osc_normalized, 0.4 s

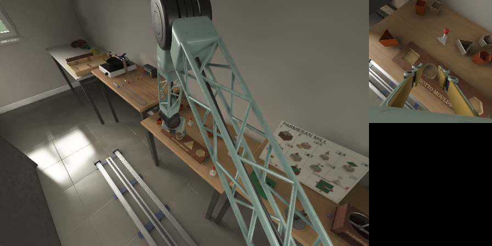R 764 451 65, 45 0 -89, -1 -100 0, 51. Base. Head 14 45. Camera 59 230 889, 69 18 -70, 25 -97 0

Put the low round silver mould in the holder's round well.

[-0.003, -0.003, -0.013, 0.000, 0.000, 0.000, 0.51, 0.000, 0.000, 0.000, 0.000, 0.000]
